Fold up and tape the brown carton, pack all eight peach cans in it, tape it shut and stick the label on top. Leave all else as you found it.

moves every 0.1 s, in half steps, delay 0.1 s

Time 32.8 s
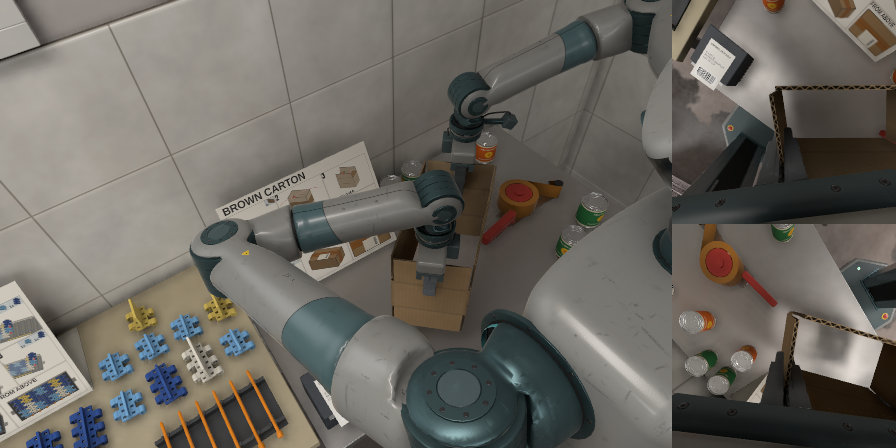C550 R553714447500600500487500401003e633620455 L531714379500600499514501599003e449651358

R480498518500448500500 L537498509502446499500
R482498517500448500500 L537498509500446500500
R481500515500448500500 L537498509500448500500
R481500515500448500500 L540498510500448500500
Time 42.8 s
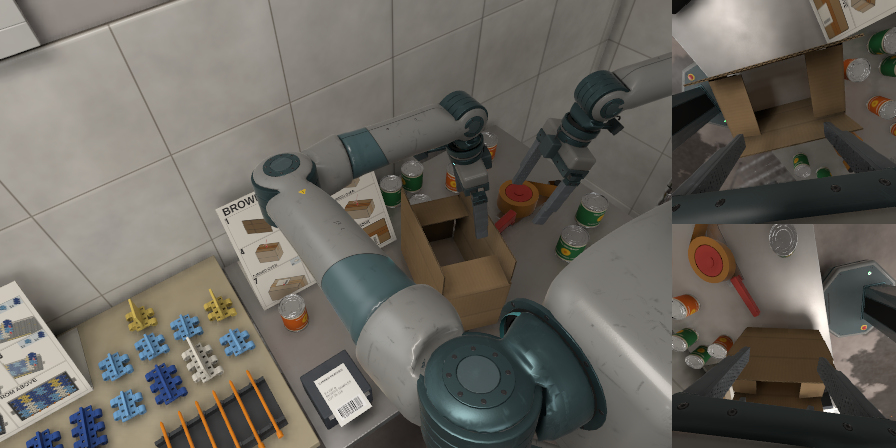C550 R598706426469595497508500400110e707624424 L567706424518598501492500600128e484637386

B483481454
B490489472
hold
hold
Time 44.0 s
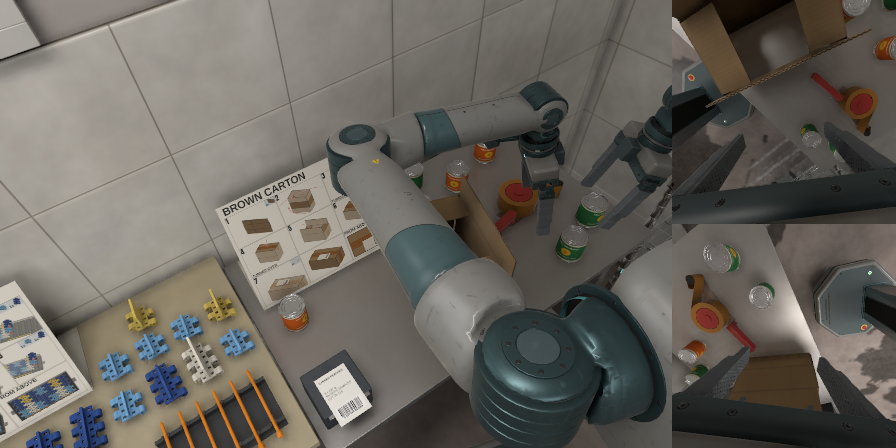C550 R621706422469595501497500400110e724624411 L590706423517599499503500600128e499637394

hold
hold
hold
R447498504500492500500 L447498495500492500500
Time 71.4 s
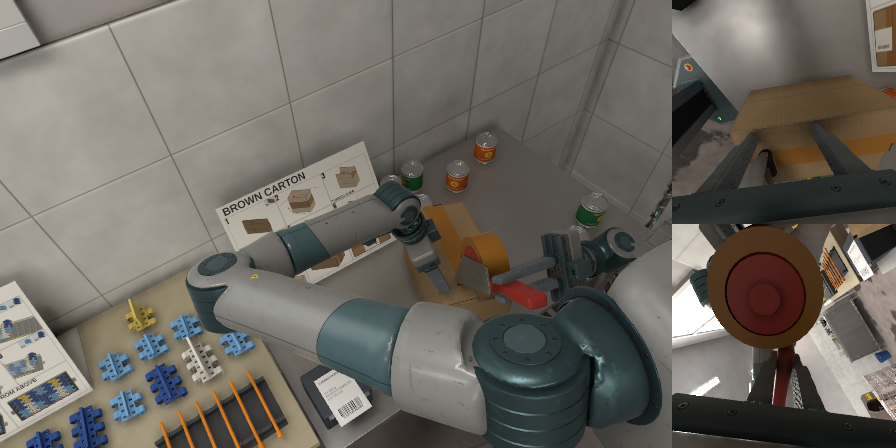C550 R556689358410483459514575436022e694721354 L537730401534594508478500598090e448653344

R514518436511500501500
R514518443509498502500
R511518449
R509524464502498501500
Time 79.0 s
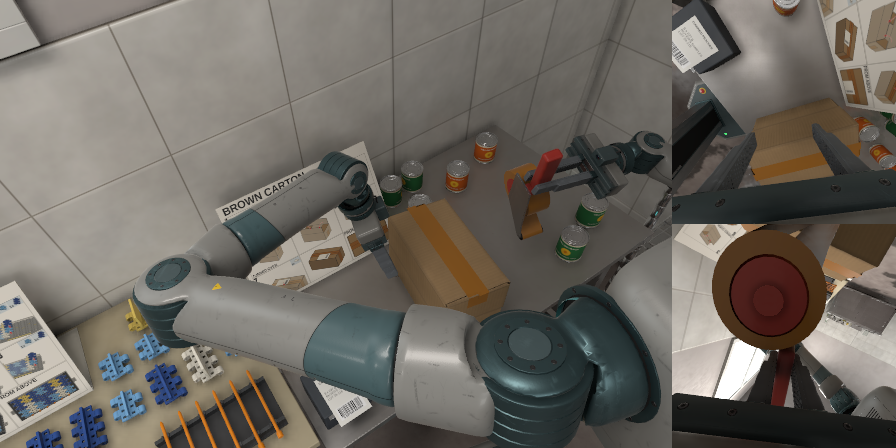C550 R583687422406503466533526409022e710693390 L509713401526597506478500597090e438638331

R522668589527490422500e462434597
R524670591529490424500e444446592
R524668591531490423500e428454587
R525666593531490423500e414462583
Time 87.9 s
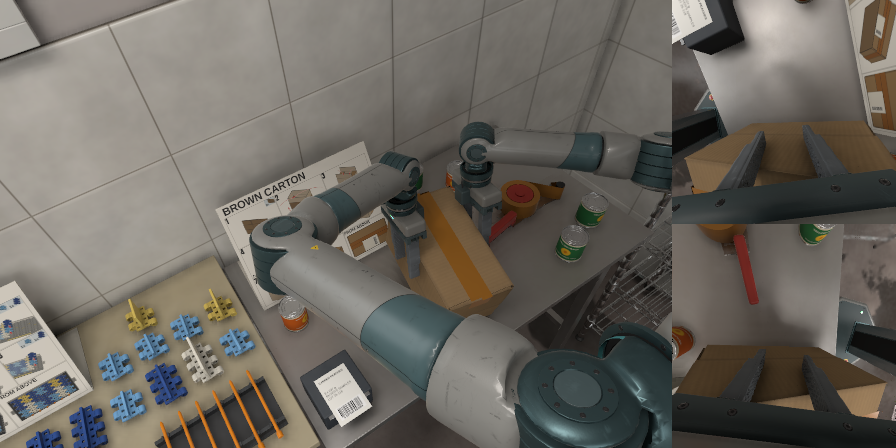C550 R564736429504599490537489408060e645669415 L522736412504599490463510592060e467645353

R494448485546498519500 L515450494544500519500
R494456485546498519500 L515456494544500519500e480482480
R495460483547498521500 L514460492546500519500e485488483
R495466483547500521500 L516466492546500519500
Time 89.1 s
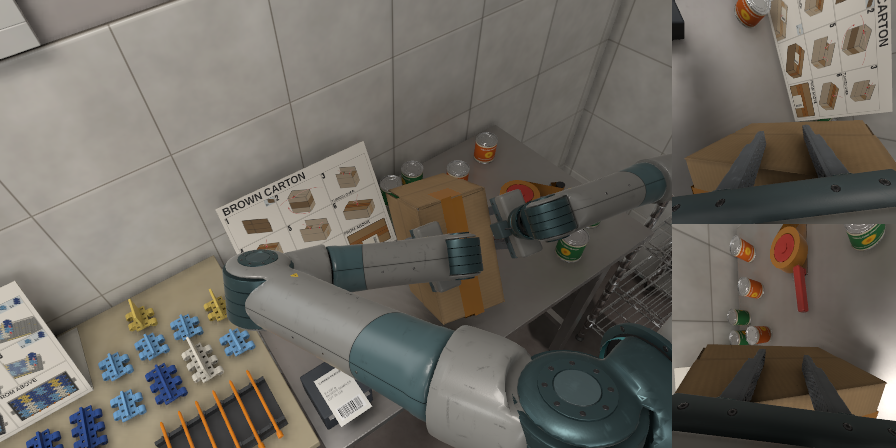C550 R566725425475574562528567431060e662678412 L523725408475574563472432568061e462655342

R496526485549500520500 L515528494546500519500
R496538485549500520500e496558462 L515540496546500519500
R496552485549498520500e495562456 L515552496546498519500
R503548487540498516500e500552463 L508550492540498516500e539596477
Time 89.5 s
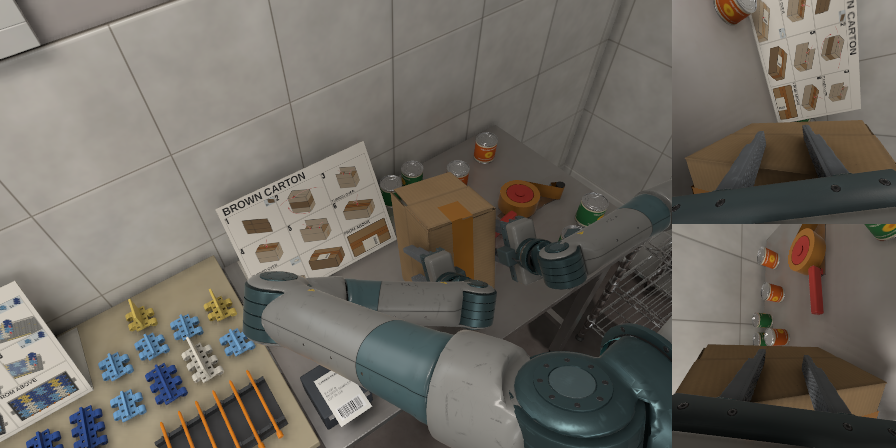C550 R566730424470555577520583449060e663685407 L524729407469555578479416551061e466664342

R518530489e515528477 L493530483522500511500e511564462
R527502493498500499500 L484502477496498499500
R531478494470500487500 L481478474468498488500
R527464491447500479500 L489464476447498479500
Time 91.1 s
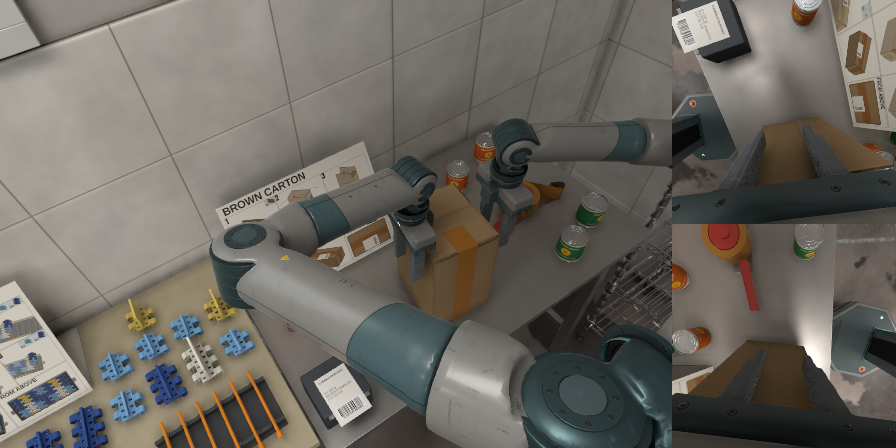C550 R571724423504600491537491408060e651663419 L521724402502600492463509592060e463639349

R489476489447500479500e411442507 L521476501446500477500
R482480488463500485500e423456500 L525482502462500483500
R480488487480500493500e443474496 L528490503479500491500
R482494486 L525494502
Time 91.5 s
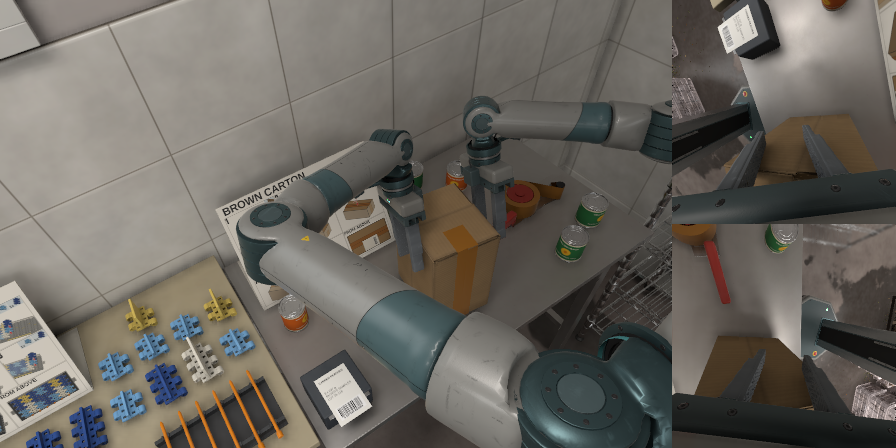C550 R568721421515592463534460415060e639655419 L524721403515592463466540585060e470640357

L519498501
hold
hold
hold
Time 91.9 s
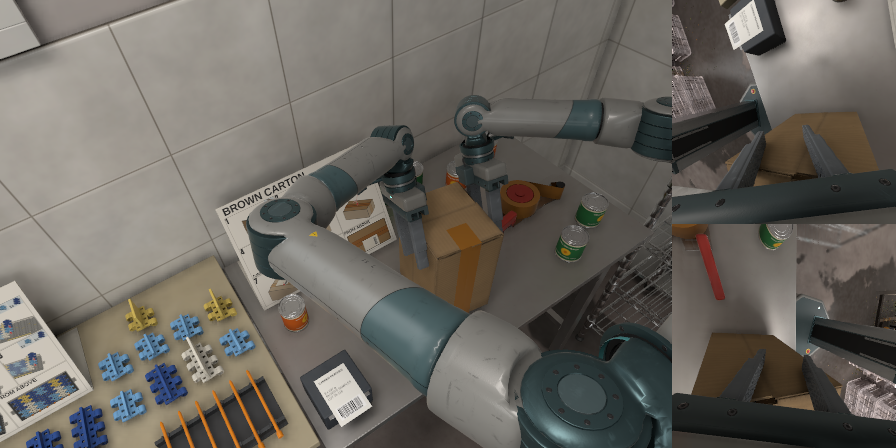C550 R568721421516591461534458416060e637655419 L525721403516591461467542584061e471641358

R495484483514500507500 L513484493515498509500
R499468473530500513500 L516470483529498515500
R501460467542500520500 L521462476542498520500
R505462464547500523500 L524464473547500521500
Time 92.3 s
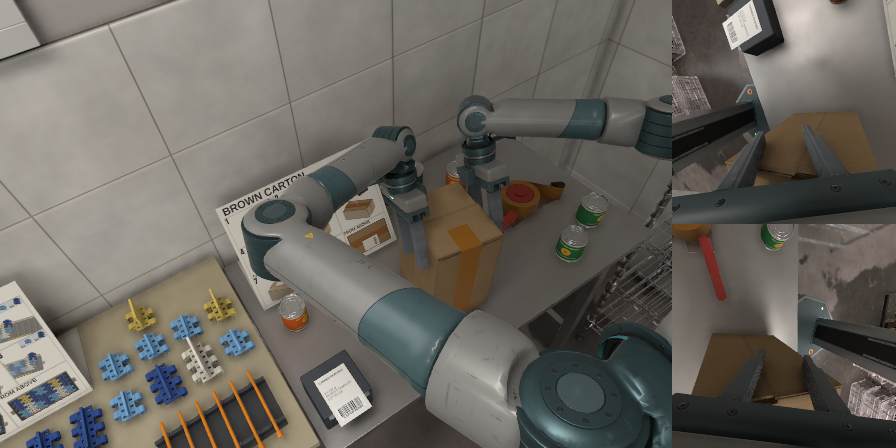C550 R568719419514594469535466412059e644653421 L525719402513594469465533588061e466637354

R505476464547498523500 L524478473547500521500
R503490466547498521500 L521492478547500521500
R502504470547498521500 L520506480546498519500
R501514471547500521500 L518516483546498519500
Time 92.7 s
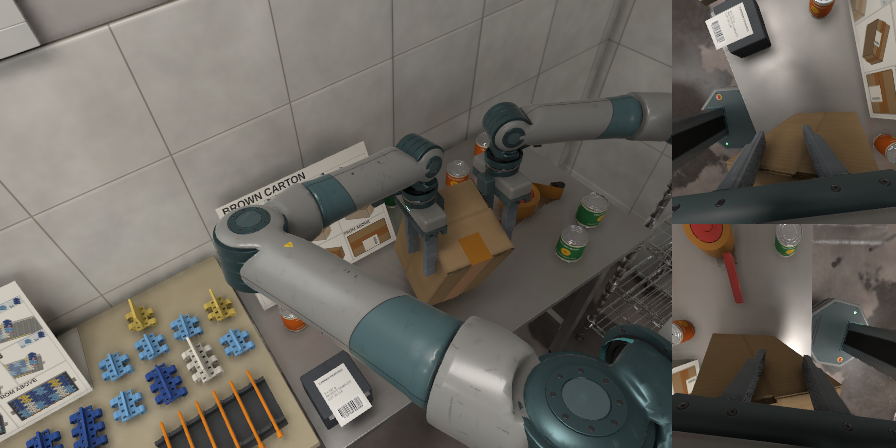C550 R570716415503600496537495407059e653652422 L528715397501600496463505593061e461634347

R501520471547498521500 L518524483546498519500
R501528471547498523500 L518528483547500521500
R499534473547498523500 L517536485549498520500e509544504
R498540478547498523500 L517540487548498518500e519560507
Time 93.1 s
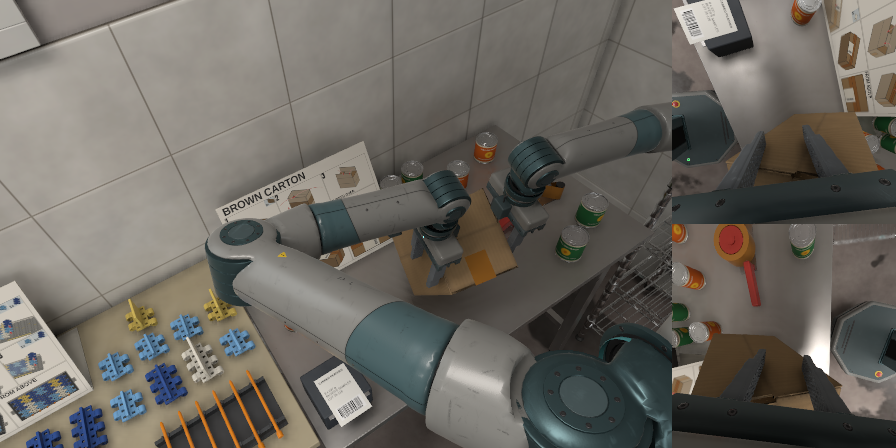C550 R571720412493597523536524410059e657656421 L529720394491597522464476590061e460639345

R499546480547498521500 L516548492548498518500
R497552482547498521500 L515554494548500518500
R495558483547498521500 L513560494548500518500
R495564483547498523500 L514564496548500518500
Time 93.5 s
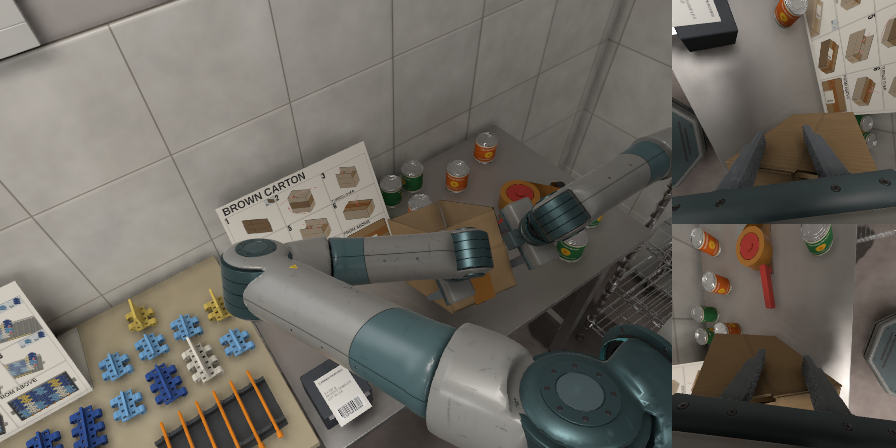C550 R572728410483586547532550420059e657666418 L529728392481586547468450580061e463652344

R494570485547498523500e490578461 L512570499548498518500e547610498
R494576487547498523500e488580456 L512576499548498518500e552612494
R493584489547498523500e485584450 L511584503548498518500e557616487
R492594492547496523500e483590443 L512594505548500518500e555632458
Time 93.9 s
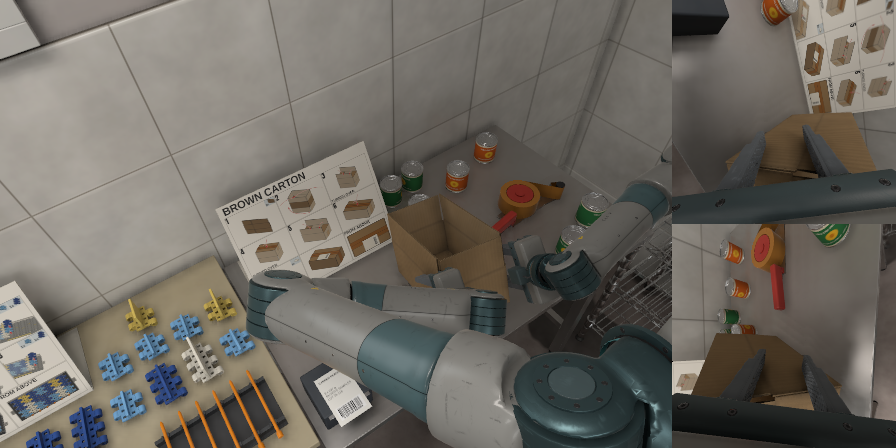C550 R572741410474569568526573436059e656679411 L529740392472569567475427564061e469670342

R490600494547496521500e481590437 L510600506548500516500e554642432
R492598494542496518500e492592430 L507598504543500515500e553628428
R507570494528496513500e517576440 L497568495530500511500e529588430
R527534493e540544464 L482532480e499544434
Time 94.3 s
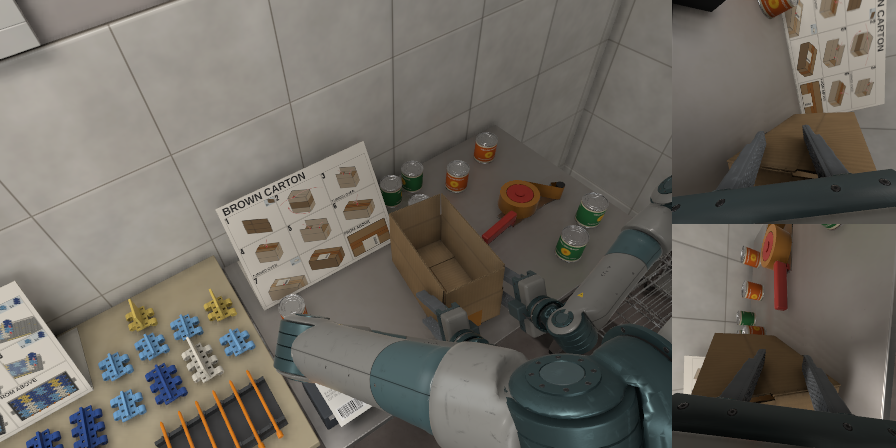C550 R572756411468546583518589458060e655694401 L529757393467546582483411543060e477690331

R561496488501498502500e576518484 L465492453504500499500
R581468487491500498500e599498499 L451468434493500496500
R568442499475500490500 L454442452477500490500
R538420517459500484500 L463420487459500484500
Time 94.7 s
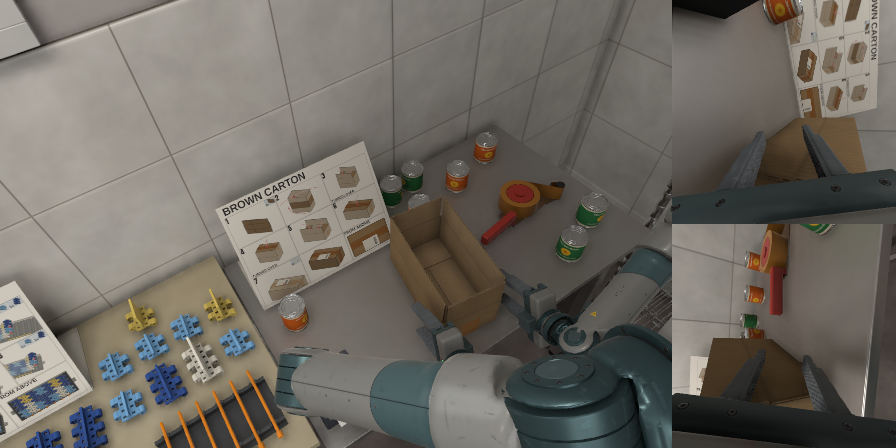C550 R580757409467545583517589458060e669695399 L524757386467545583483411542060e469688322

R505408536447500479500 L475408521447498479500
R488406542442500476500e509382580 L481406538442500476500e437382519
R482406540442500476500e495378576 L486408541441500474500
R481406538442500476500e489376569 L487406539441500474500
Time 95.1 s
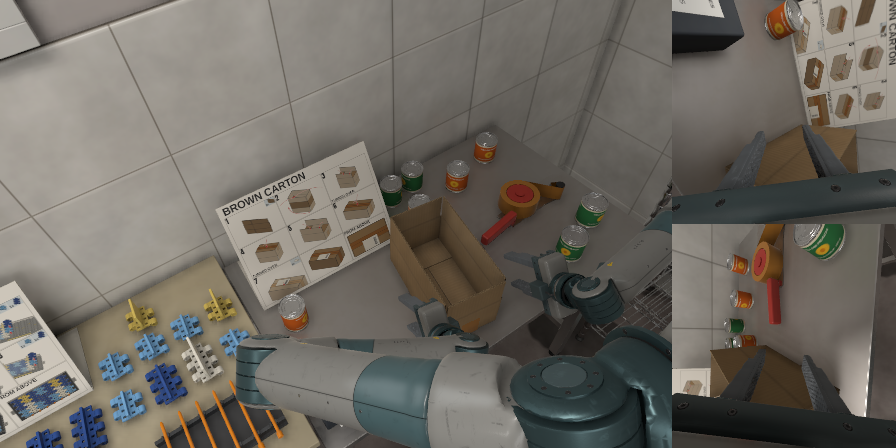C550 R582743414474570566526571435060e672678411 L518743389472570566474428565060e458669324

R482406534442500478500e487380559 L491406536444500476500
R484406533442500478500 L492406533444500476500
R488420526452500484500 L495420528453500479500
R491446515470500489500 L498446517
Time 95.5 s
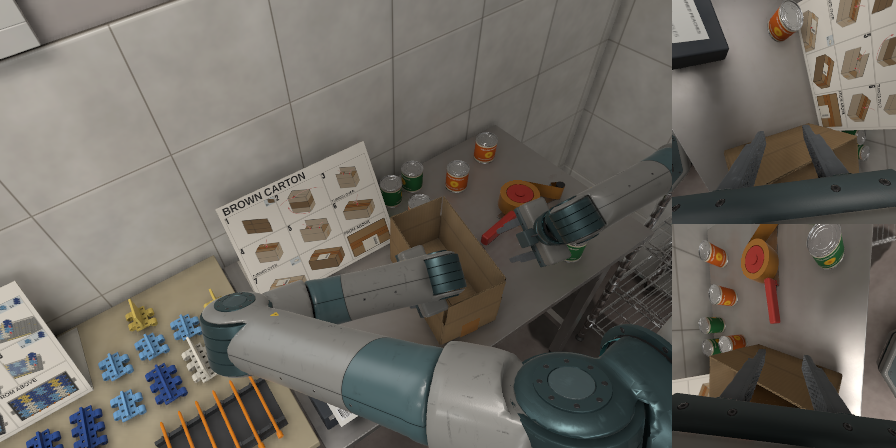C550 R579729421484590541534544417060e670659420 L516729395483590541467456583060e453650331

L502474506486500493500
R499492498496500499500
L501496498
hold
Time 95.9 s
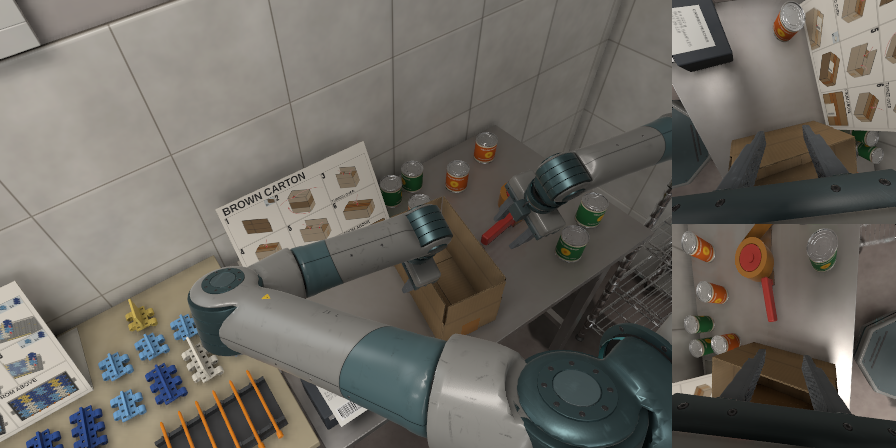C550 R578724422487594532535534413060e669656421 L516724396487594532465466587060e453646332

R510498497500502500528 L507494504498500501528
R548496493493508498500 L533472532493504498500
R592490488486516495500 L565450566486510495500
R628488485482522494500 L598450598482512494500
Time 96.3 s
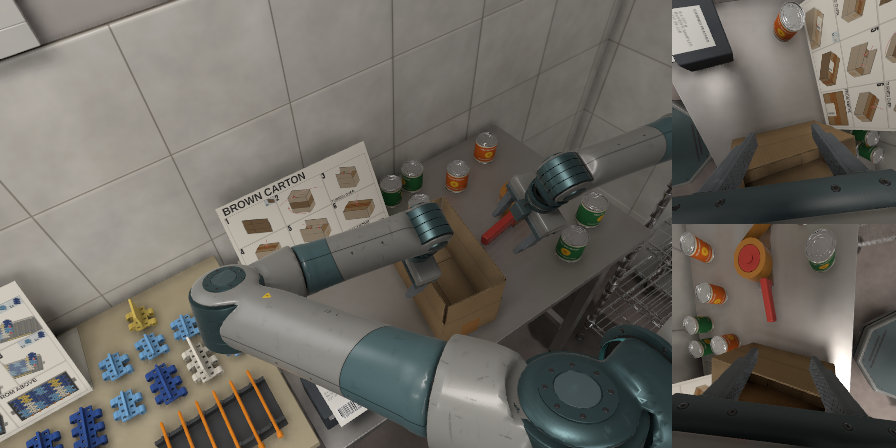C550 R581724421488595531534533412088e674656421 L518722399488595530465468588088e456645337

R644486482480526495500 L618466616480514493500
R648486481480526495500e622476476 L625484622480514493500
R644486480478528495500 L624494622482514494500
R641484479478526495500 L624496622482512494500
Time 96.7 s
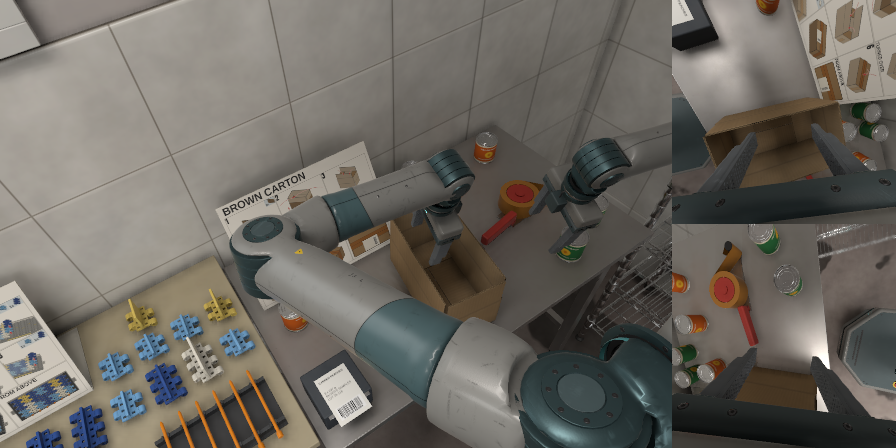C550 R604722419494598521521522405088e694652417 L536717417493598519472480594088e473642359

R639484480478526495500 L622498623482512494500e649496616
R639484480478526495500 L622502625482512494500
R636484481479526497500 L620508623484514494500
R627484481481524497500 L607524608484514496500
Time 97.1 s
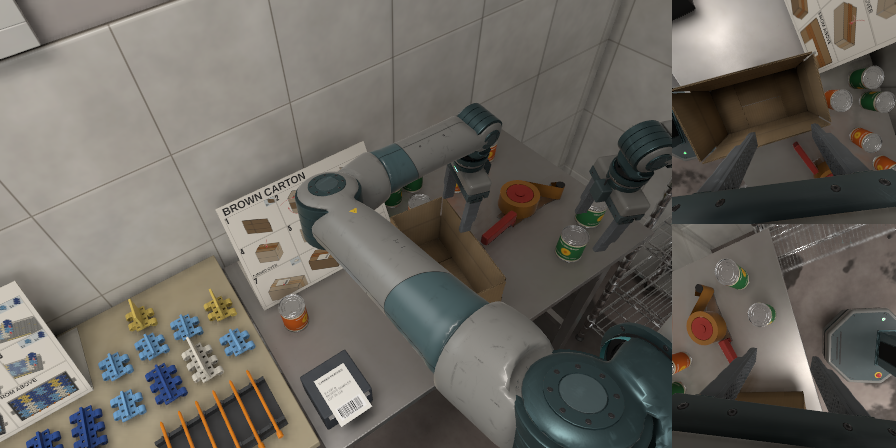C550 R627720416498599510507510401088e715648409 L556717438497600508478492597088e498642378

R611486483483522498500 L588540588486512495500
R575488486487514499500 L556536554
L526524526
L502508508
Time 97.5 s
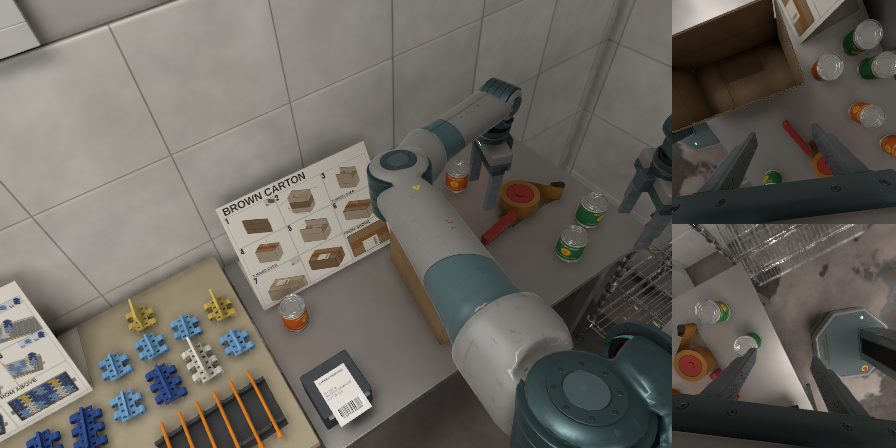C550 R644718414499600501496501400088e728644400 L571723452500600499484501599088e518645385

hold
hold
hold
hold
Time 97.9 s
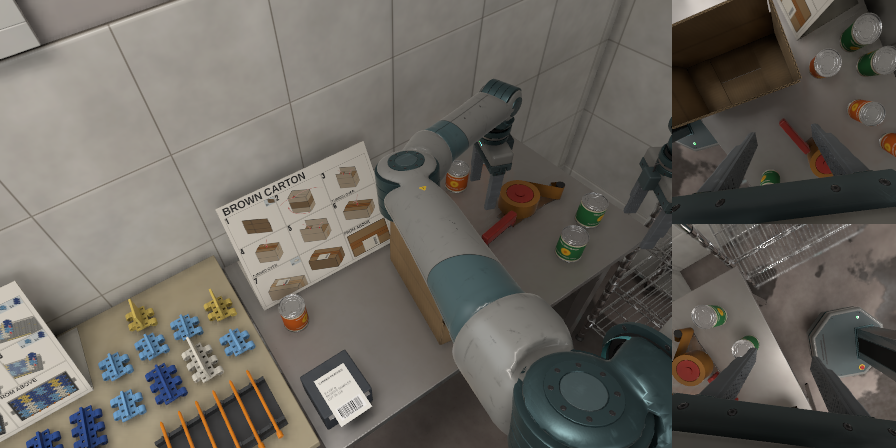C550 R644718414499600500496500400088e728644400 L570723452500600500484500599088e518645385

hold
R499498496
hold
hold
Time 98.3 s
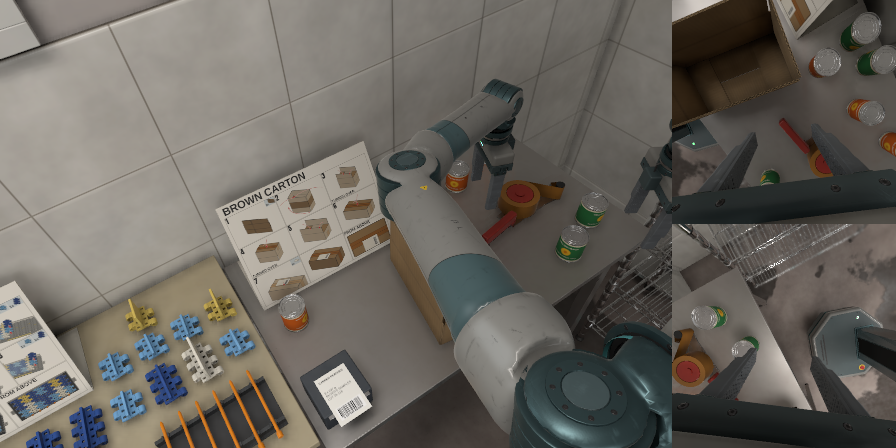C550 R645718414499600500496500400088e728644400 L571723452500600500484500599088e518645385

hold
R499498496
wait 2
L499498496 B503502500
B511508500
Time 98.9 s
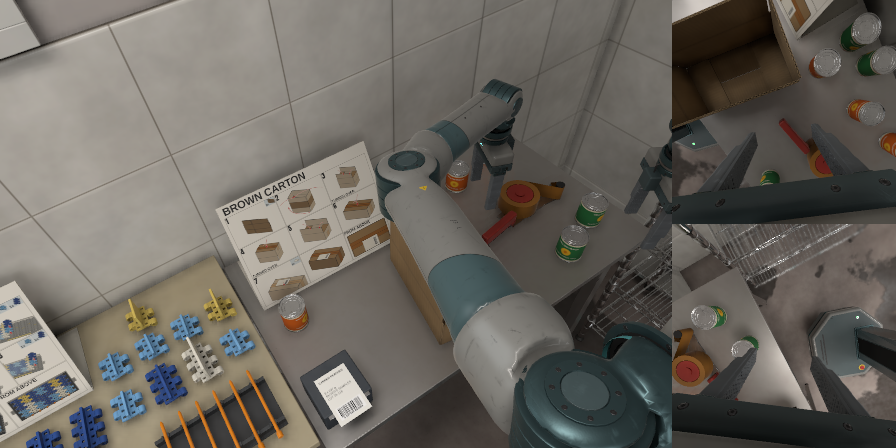C550 R645718413499600500496500400088e728644400 L570723452500600500484500599088e518645385

B522516500
R492500502499500498500 B533524499
B541530499
B546533499
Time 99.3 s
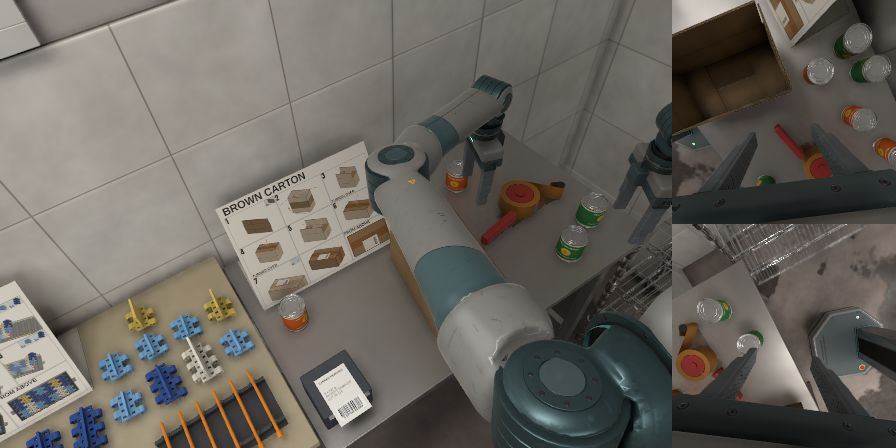C550 R635718420499600500495500400088e715644410 L561723459500600501484499599088e506646394

B548534500
B546533500
B540529499
B531522499
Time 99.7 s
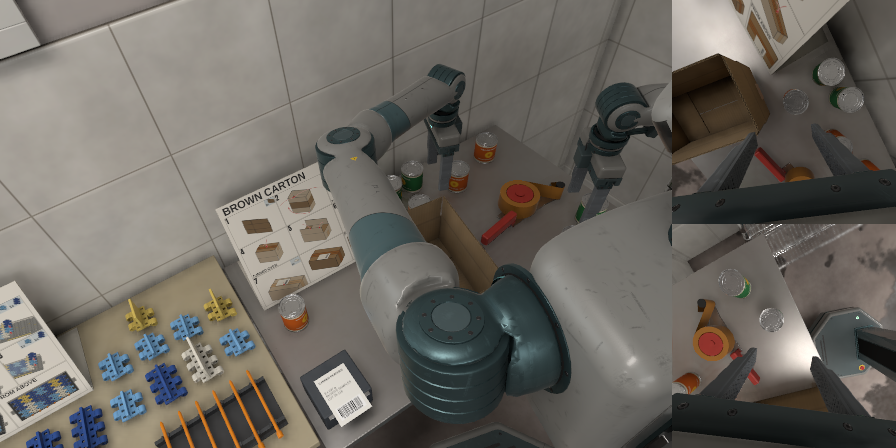C550 R616718435500600500495500400088e698644423 L542724474500600500484500599088e488645408

B521515500
hold
hold
hold
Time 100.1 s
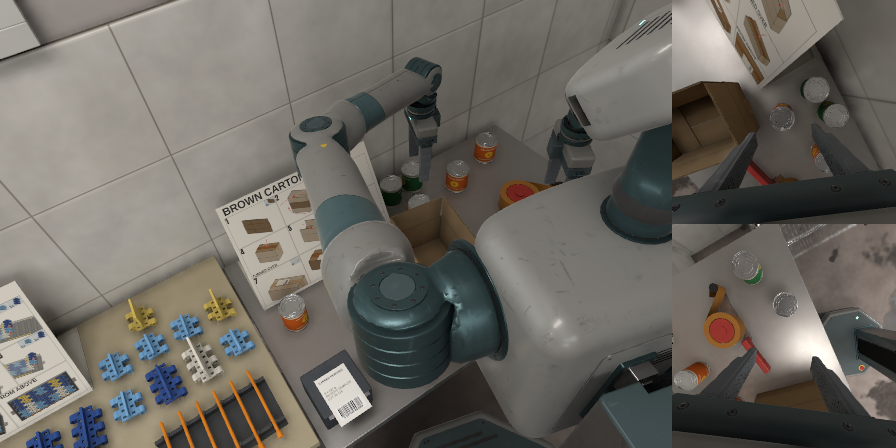C550 R608718441500600500495500400088e693644427 L535724480500600500484500599088e483645412

hold
hold
hold
hold
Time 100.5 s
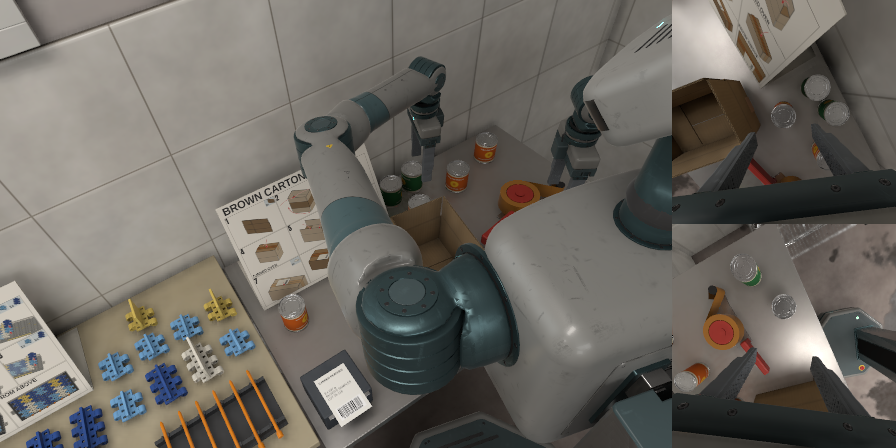C550 R610718440500600500495500400088e693644427 L536723479500600500484500599088e483645412

hold
hold
hold
hold
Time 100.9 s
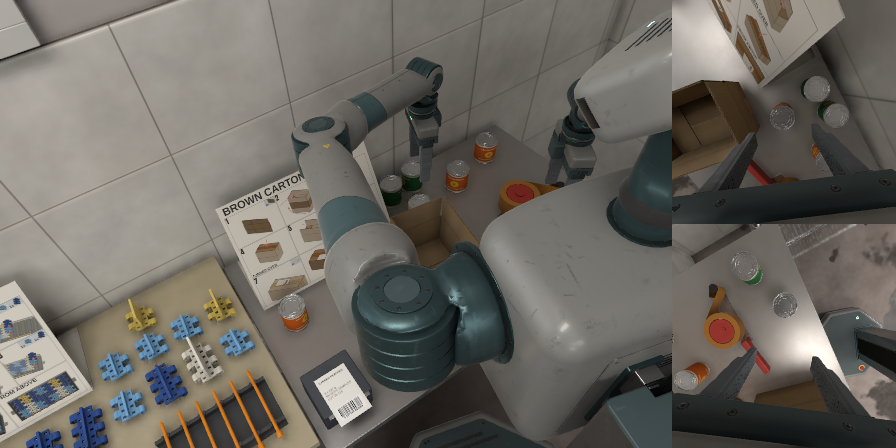C550 R609718440500600500495500400088e693644427 L535723479500600500484500599088e483645412

hold
hold
R516500498500496500500 L499506496
R537508498500490500500 L501516496
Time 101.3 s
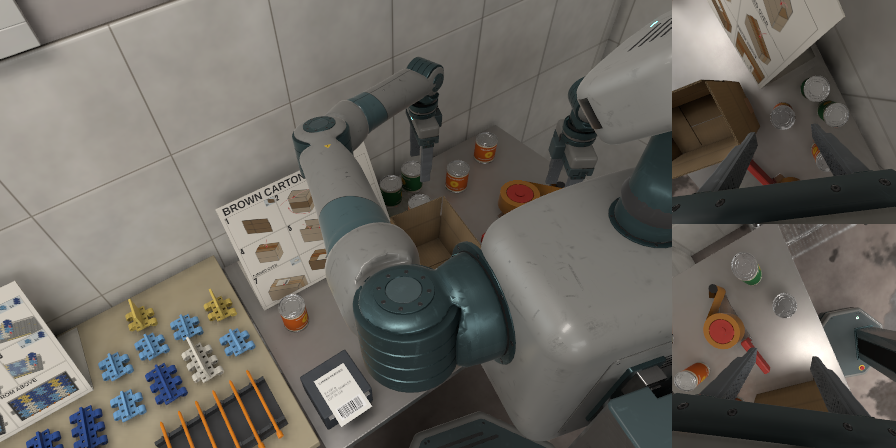C550 R609718440500600500495500400088e693644426 L535723479500600500484500599088e483646412

R558544501500484500500 L501540496
R569586502500482500500 L503562497
R576618505500480500500 L501586498
R578630504502480499500 L502598499500500500500
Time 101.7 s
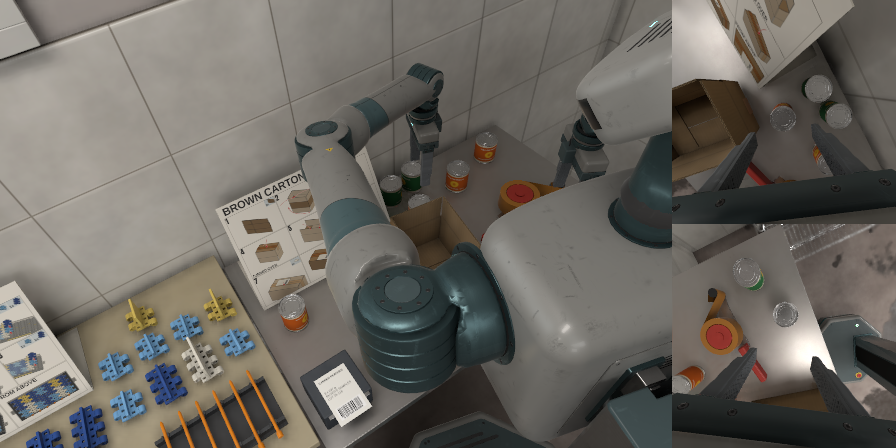C550 R618726441500600499504499400088e700646419 L536730479500600500484500599088e486651411

R571622504502480499500 L501598498
R563604502502484499500 L501588498
R541568499502488499500 L501558496
R522534498 L499530496
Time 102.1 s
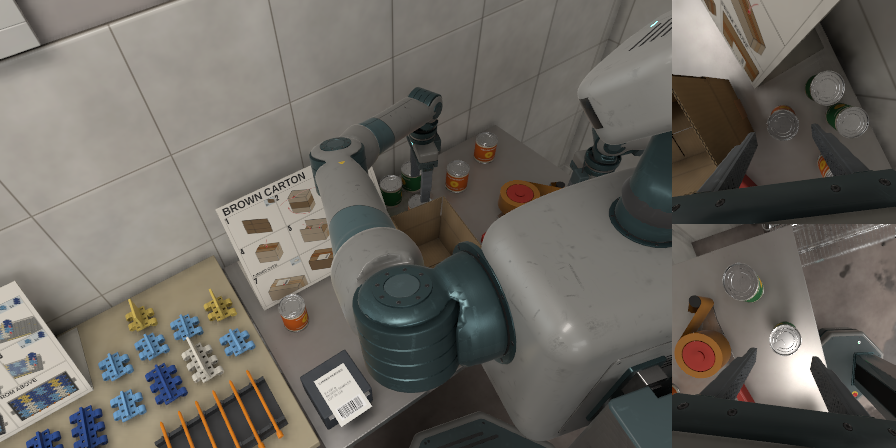C550 R630746442500600499514499401088e705650413 L536746479500600500484500599088e491659410

hold
hold
hold
hold
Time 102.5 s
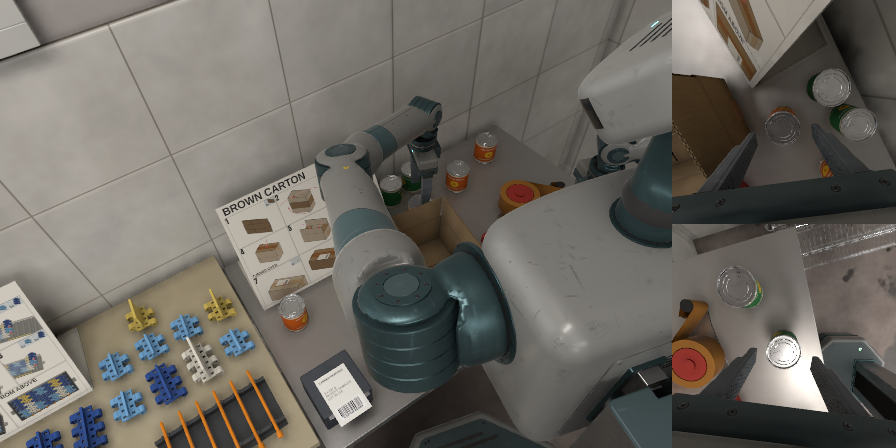C550 R632749442500600500516500401088e705650413 L536749479500600500484500599088e491660410

L499498496
R497498497
R495496497
hold
hold
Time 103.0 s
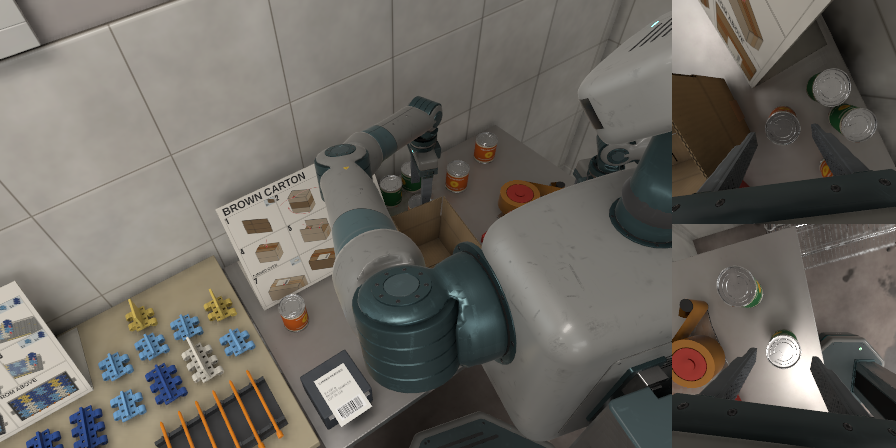C550 R631748442500600500516500401088e705650413 L536749479500600500484500599088e491660410

hold
hold
L501520496
L501542496
L502558493e534528495
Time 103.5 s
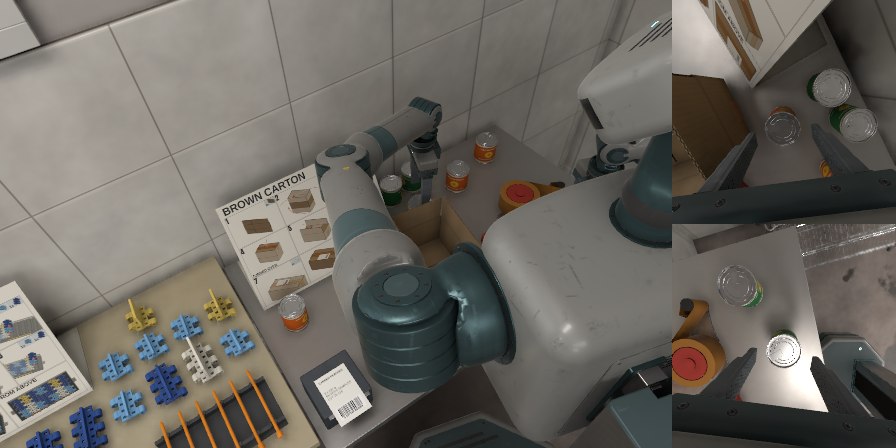C550 R631748442500600500516500401088e705650413 L536751479500600500484500599088e492662409

L500558494e536526497
L500550494
L498540494500500500460
L499524496502500499460
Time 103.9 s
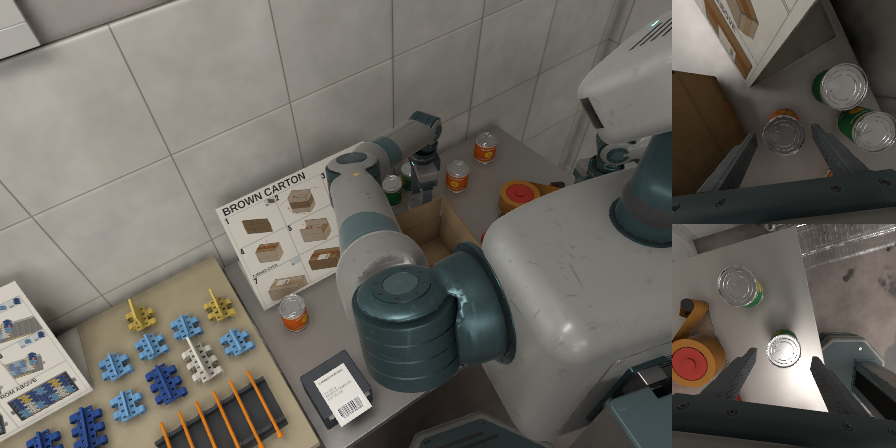C550 R631748442500600500516500401088e705650413 L537760479500600500484500599070e496665408

L499512496500500500460
L499510496500500500490
L499510496500500500490
L499510496502500499490
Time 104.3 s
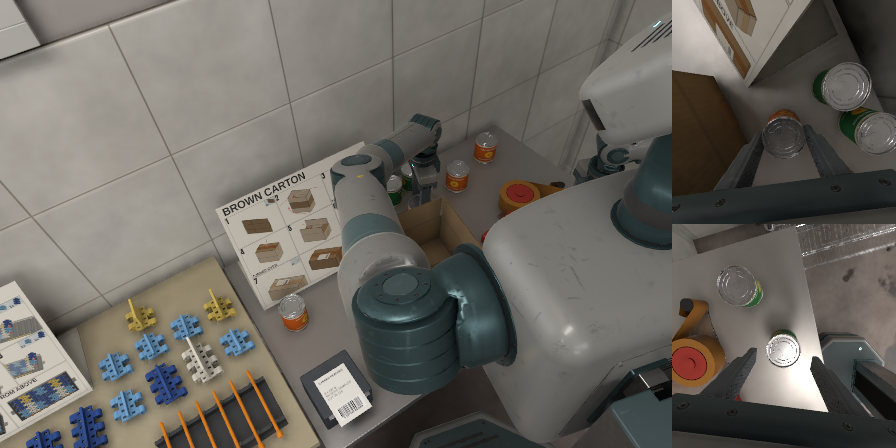C550 R631748441500600500516500401088e705650413 L537761479500600500484500599064e497666408

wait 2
L499508496
L499502496
L499488496
L500442494
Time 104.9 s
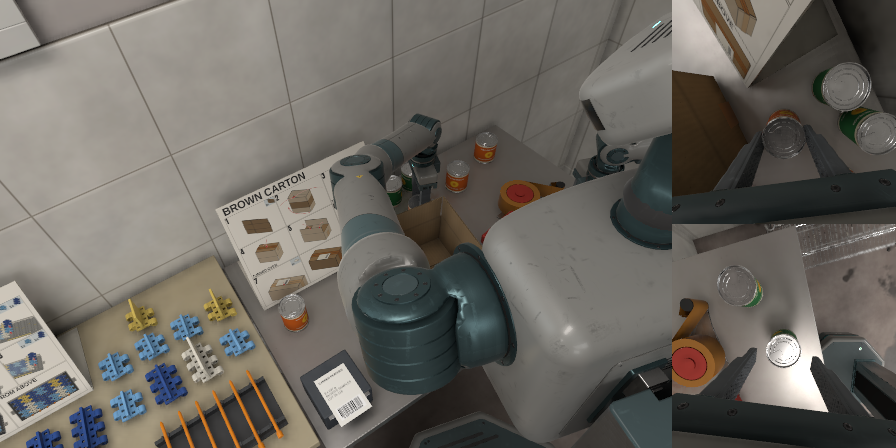C550 R631748442500600500516500401088e705650413 L537761479500600500484500599064e497666408

L500388492
L501342489e441418518
L500324485e445408519
L504320482e458404520
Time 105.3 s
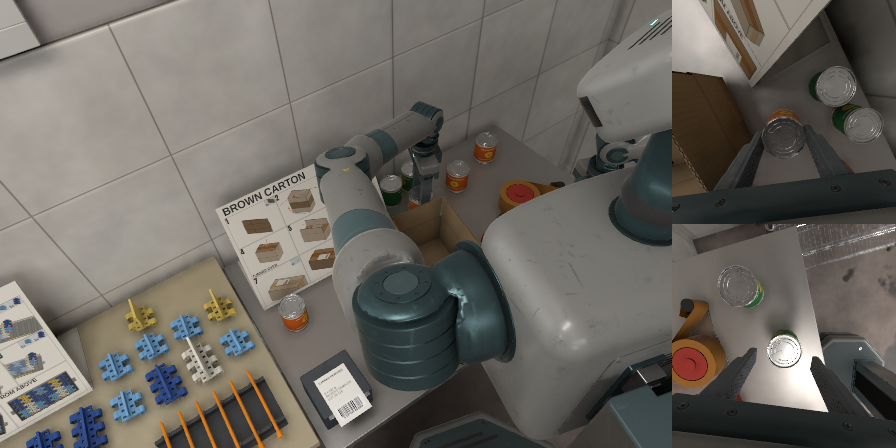C550 R631748442500600500516500401088e705650413 L537745478500600501484499599064e487656410

L506324476e463406516
L512338453
L521360422
L531400384
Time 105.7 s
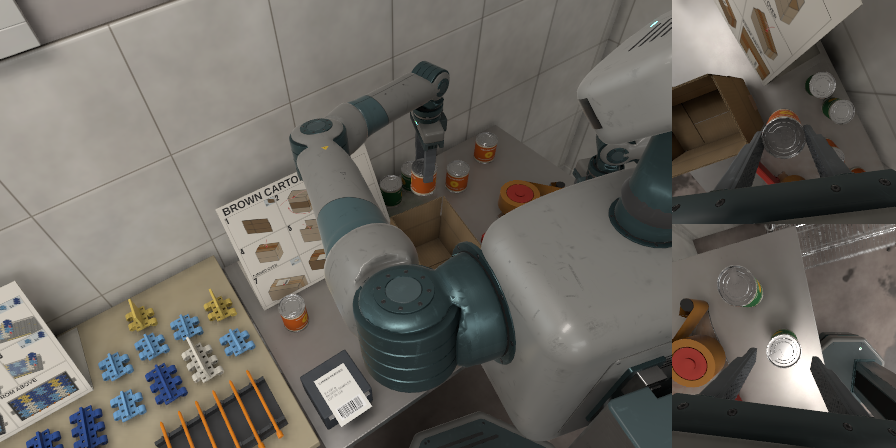C550 R631748442500600500516500401088e705650413 L538718474500600501484499599064e478642411

L538438355
R499498496 L544470339
L547488332e472510487
L547494332e485512491
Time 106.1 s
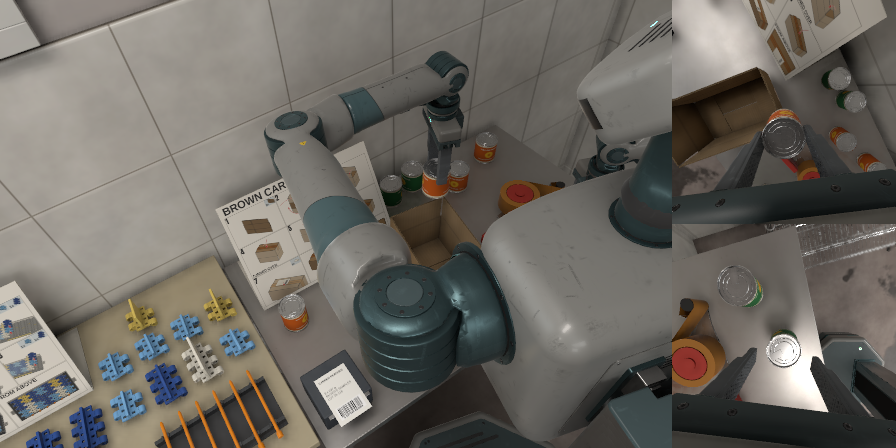C550 R631748442500600500516500401088e705650413 L545708452500600502484498599064e470641408

L546496331e495512495
L546496331e506520498
L545496333e518518504
L541496344
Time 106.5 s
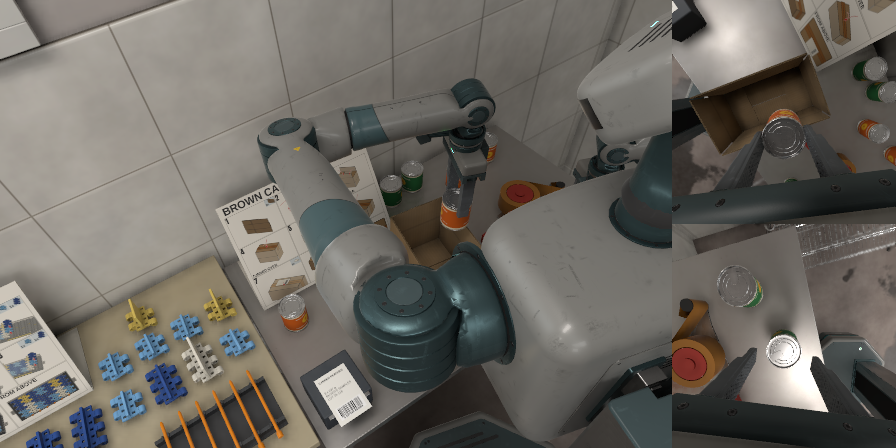C550 R631748442500600500516500401088e705650413 L552708425500600502484498599064e470643408

L536496364
L525496406
hold
hold
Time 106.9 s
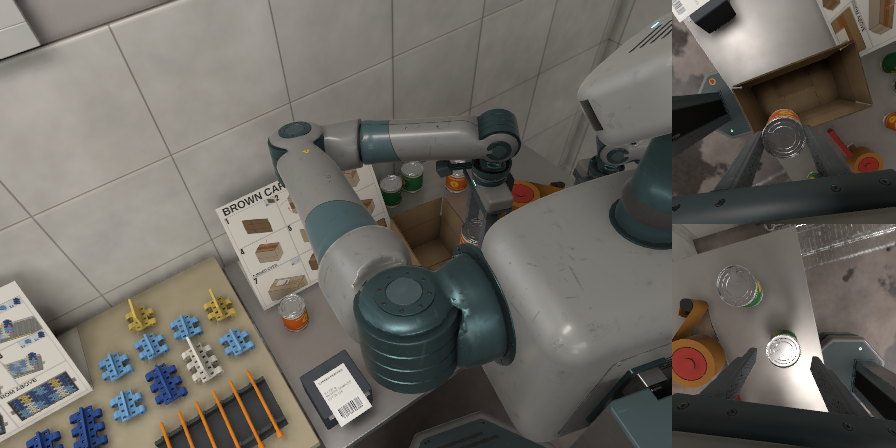C550 R631748442500600500516500401088e705650413 L558708406500600501484499599064e473645409

hold
hold
hold
hold
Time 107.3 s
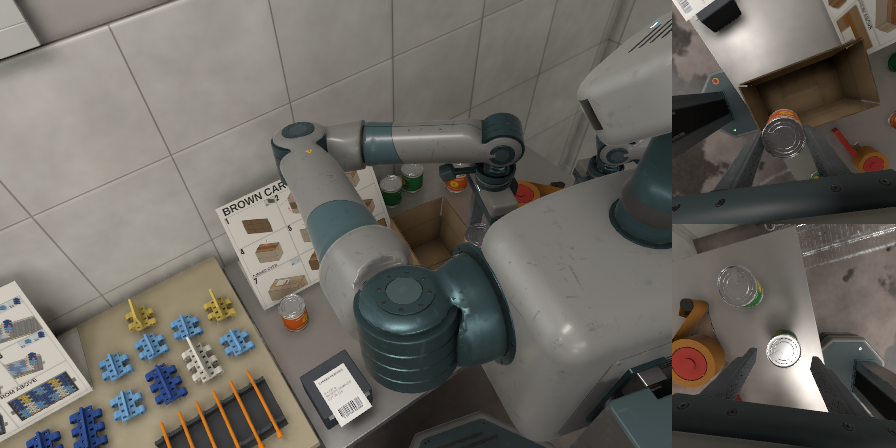C550 R631748442500600500516500401088e705650413 L558708405500600500484500599064e474645409

L499498496
L498498494
hold
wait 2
L499536498
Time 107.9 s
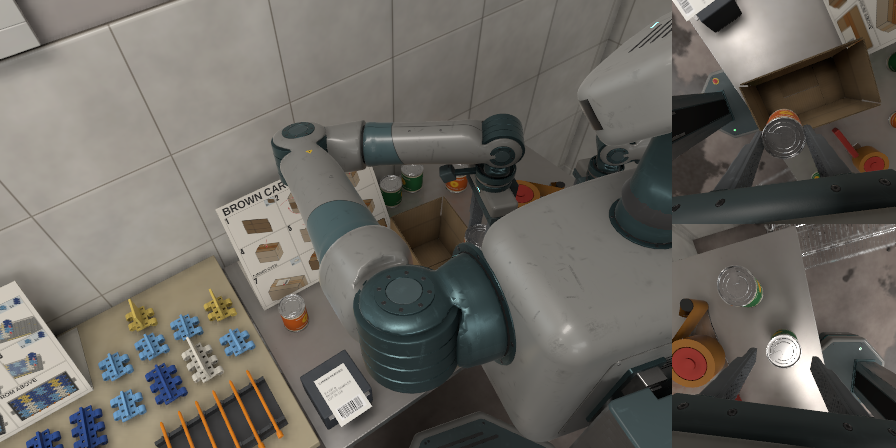C550 R631748442500600500516500401088e705650413 L558708404500600500484500599064e474645409

L502576499
L502610499
R498502499 L502618499
R498520499e493506506 L499614498500500500500
